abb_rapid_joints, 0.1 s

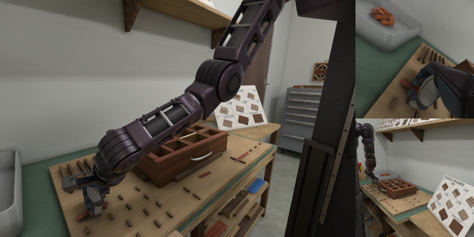R joints 26 -1 -26 45 -31 -60 102, 533 -131 24, 15 9 -99, 50 -87 0, 5, tips 15 23 90, 16 45 92, 5 36 62, -9 34 55, -18 32 50. Torso joints 854. Base. Camera 415 216 322, -23 -94 -25, -97 24 0
MoveAbsJ [25.7,-1.1,-26.1,44.7,-30.6,-59.8,102.5], vmax, fine, tool0;
g_MoveTo 4.8;
Set_thumb [14.6,23.0,90.4];
Set_index [16.1,44.8,91.8];
Set_middle [5.0,36.1,61.8];
Set_ring [-8.7,33.9,55.4];
Set_little [-18.3,32.2,49.9];
Set_torso [853.6];
Set_base [0.0,0.0,0.0];

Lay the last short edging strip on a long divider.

g_MoveTo 0.7;
Set_thumb [14.6,28.0,89.4];
Set_index [16.1,42.8,89.8];
Set_middle [5.0,36.1,60.8];
Set_ring [-8.7,34.0,54.8];
Set_little [-17.3,33.3,48.9];
Set_base [0.0,0.1,0.0];
